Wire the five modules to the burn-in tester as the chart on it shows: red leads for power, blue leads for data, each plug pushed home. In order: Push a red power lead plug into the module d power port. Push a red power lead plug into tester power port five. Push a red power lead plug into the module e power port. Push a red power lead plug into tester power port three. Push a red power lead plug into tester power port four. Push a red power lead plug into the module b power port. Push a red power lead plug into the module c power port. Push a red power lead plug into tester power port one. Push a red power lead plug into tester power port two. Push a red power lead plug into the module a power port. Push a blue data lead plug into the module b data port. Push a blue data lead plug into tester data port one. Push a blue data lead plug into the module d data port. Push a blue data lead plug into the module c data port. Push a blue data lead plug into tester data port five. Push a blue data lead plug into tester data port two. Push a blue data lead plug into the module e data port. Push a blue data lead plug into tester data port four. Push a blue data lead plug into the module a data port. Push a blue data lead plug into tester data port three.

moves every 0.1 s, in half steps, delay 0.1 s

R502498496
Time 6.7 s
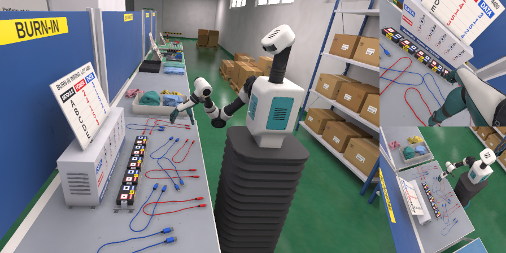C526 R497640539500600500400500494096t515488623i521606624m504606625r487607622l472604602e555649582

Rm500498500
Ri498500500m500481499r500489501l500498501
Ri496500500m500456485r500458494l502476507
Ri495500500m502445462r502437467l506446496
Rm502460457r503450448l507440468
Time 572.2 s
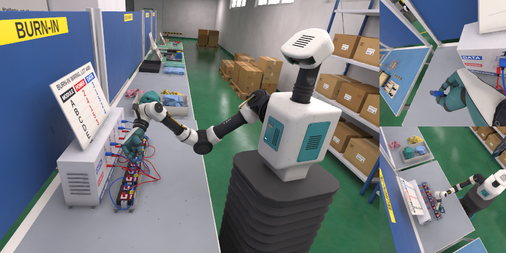C526 R455634435547546425414542471001t517534624i517556626m507545562r490543555l478542550e523642492

hold
hold
hold
hold
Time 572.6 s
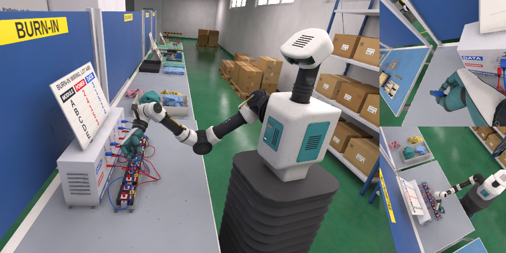C526 R455634434548546425414542471001t517534624i517556626m507545562r490543555l478542550e523642492

hold
hold
hold
hold
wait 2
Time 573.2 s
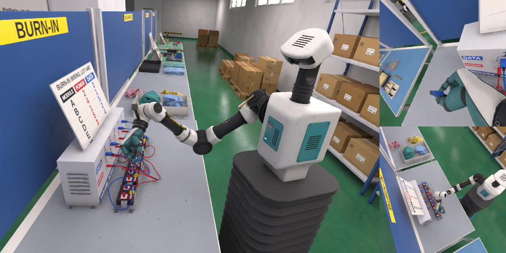C526 R455634434548546425414542471001t517534624i517556626m507545562r490543555l478542550e523642492

R499498506502504496500
R491498516502510492500
R484500530500518487500
R476500544502526480500
R470502559503534474500
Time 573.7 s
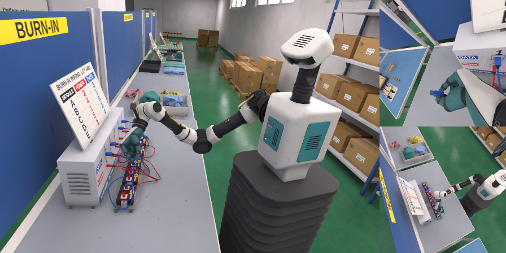C526 R452634438544544422415548479001t517534624i517556626m507545562r490543555l478542550e523641496

R465500568502540471500
R467502573500544470500
R468502576497544471500
R471502578497544471500
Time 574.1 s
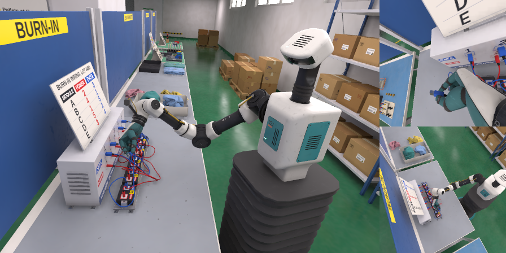C526 R445635450532538413421562498001t517534624i517556626m507545562r490543555l478542550e523638503

R474500577496544473500
R476500578495544472500
R479500580492544473500t503515495
R481502581489544474500
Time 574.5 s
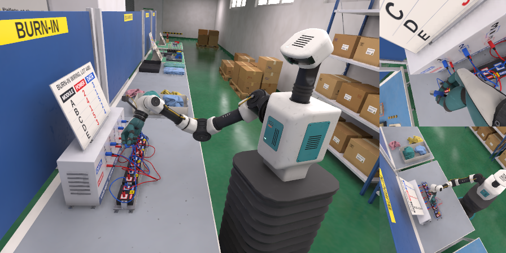C526 R438636467508530405440578520001t517534624i517556626m507545562r490543555l478542550e525634516

R484504583488544475500
R485504581487542474500
R490508581484542475500
R491510579481542476500
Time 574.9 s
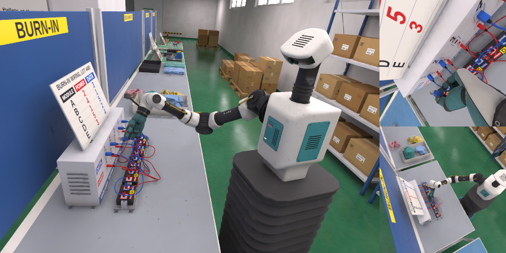C526 R433637481487524404459587527001t518534624i517556626m507545562r490543555l478542550e528631525

R494514579481542476500
R494518574477542476500
R496524571473540478500
R493534562471536482500
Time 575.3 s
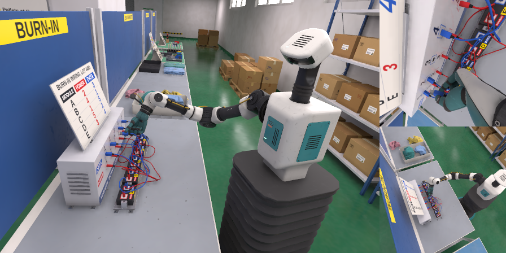C526 R430640499460513409485597521001t518534624i517556626m507545562r490543555l478542550e535625537

R491538554470534484500
R484540537474526486500
R481536526478520490500
R479524509487510495500
